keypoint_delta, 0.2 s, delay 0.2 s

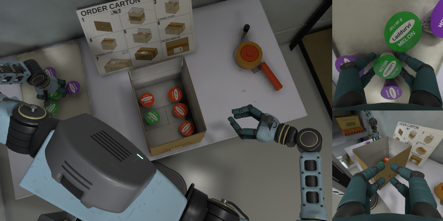R 216 959 230, -81 41 41, 45 0 89, 10, tips 19 -13 132, 19 13 131, -19 13 131, -19 -13 131. L -450 1215 399, 0 100 0, -98 0 -22, 47, tips 18 32 131, 19 -32 131, -19 -31 131, -19 32 131. Base. Camera 1250, 0 97 26, 100 0 0

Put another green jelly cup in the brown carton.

R500500499498500496502500504t500500500i500500500m500500500r500500500 L500491499513501503487501497t500493500i500507500m500506500r500493500 B500500500
